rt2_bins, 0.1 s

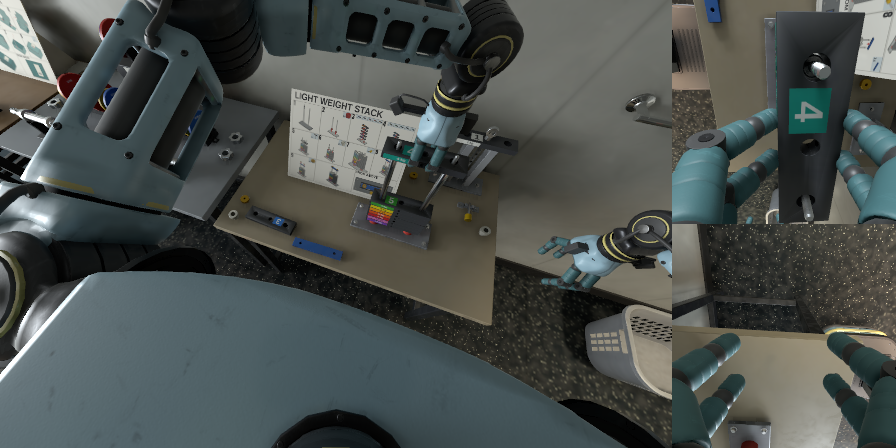R 444 -440 161, 0 0 -100, -100 -7 0, 64, tips 19 -40 131, 19 40 131, -19 40 131, -19 -41 131. L 486 -37 351, 6 0 -100, 100 0 6, 43, tips 19 50 131, 19 -10 131, -19 -9 131, -19 50 131. Base. Camera 115 18 716, 42 16 -90, 34 -94 0

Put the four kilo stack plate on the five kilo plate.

0 128 128 128 128 128 128 109 128 128 128 128 128 128 128 128 128 128 128 128 127 128 119 128 128 128 191 128 128 128 128 128 128 128 128 128 128 128 128 128 128 128
